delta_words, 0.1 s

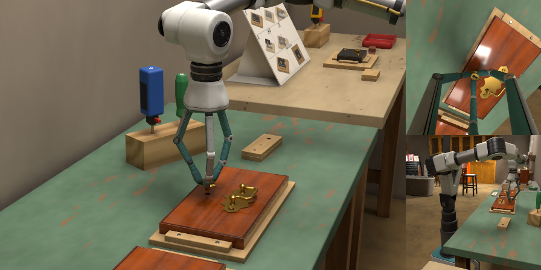R 9 522 1217, 0 100 0, 93 0 -36, 17, tips 0 -12 199, 15 9 199, -13 8 200. Base. Camera 1428, 0 33 94, 100 -1 0

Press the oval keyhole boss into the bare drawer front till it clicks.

R left 1 down 2 tipaway 0 close 15t500505499i493496498m508495497 B500500500
